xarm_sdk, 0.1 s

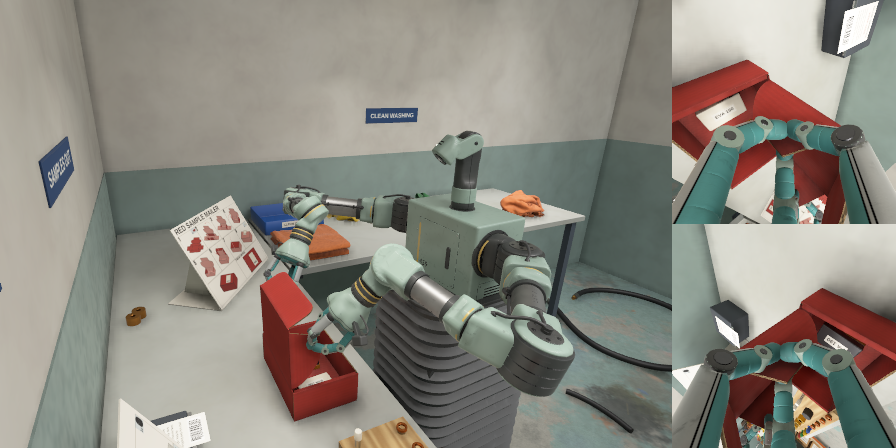R 525 -110 180, 55 31 -78, -82 36 -44, 1, tips 0 -10 144, 7 -1 143, -8 4 145. L 529 127 183, 54 -32 -78, 83 35 43, 1, tips 0 10 143, 6 0 142, -10 -5 145. Base. Camera 831 783 701, -44 -83 -33, -89 46 2
right.set_servo_cartesian([524.5, -109.6, 180.1, -150.6, 27.0, -99.3])
right.set_gripper_position(9)
right.move_thumb(0.0, -10.3, 144.4)
right.move_index(6.6, -0.6, 142.9)
right.move_middle(-8.3, 4.2, 144.6)
left.set_servo_cartesian([528.7, 127.2, 183.0, 150.9, 27.3, 98.8])
left.set_gripper_position(8)
left.move_thumb(0.0, 9.6, 143.4)
left.move_index(5.8, -0.4, 141.9)
left.move_middle(-9.5, -4.6, 145.2)
base.move(0.0, 0.0, 0.0)

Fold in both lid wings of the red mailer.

right.set_servo_cartesian([525.8, -116.2, 179.7, -150.6, 25.5, -93.7])
right.set_gripper_position(10)
right.move_thumb(0.0, -11.3, 144.4)
right.move_index(7.6, -0.5, 142.9)
right.move_middle(-9.3, 5.2, 144.6)
left.set_servo_cartesian([530.7, 133.7, 182.6, 150.2, 25.9, 92.5])
left.set_gripper_position(35)
left.move_thumb(0.0, 16.6, 145.4)
left.move_index(12.8, -7.4, 144.9)
left.move_middle(-12.5, -7.6, 145.2)
base.move(0.1, -0.1, 0.0)
